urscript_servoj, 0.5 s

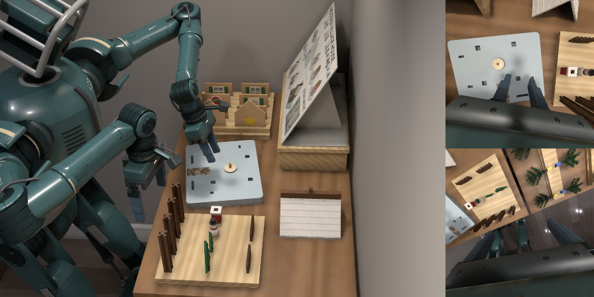R joints 115 48 -93 116 -68 97 -112, 377 -178 295, 0 0 -100, 0 -100 0, 110. L joints 104 59 -115 136 -113 73 -98, 378 211 128, 32 1 -95, 2 -100 0, 36. Torso joints 389. Base. Camera 902 -1099 1202, -28 75 -60, 95 31 -6
servoj([2.0127, 0.8434, -1.6197, 2.0209, -1.1826, 1.6950, -1.9464]) # right
rq_move(0) # right
servoj([1.8203, 1.0369, -2.0076, 2.3761, -1.9759, 1.2680, -1.7066]) # left
rq_move(171) # left
set_torso([0.389])
set_base([0.000, 0.000, 0.0000])

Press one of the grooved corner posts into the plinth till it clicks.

servoj([2.0100, 0.8453, -1.6212, 2.0238, -1.1856, 1.6917, -1.9462]) # right
servoj([1.8556, 0.6430, -1.8281, 2.2413, -1.5856, 1.3877, -1.4314]) # left
set_torso([0.391])
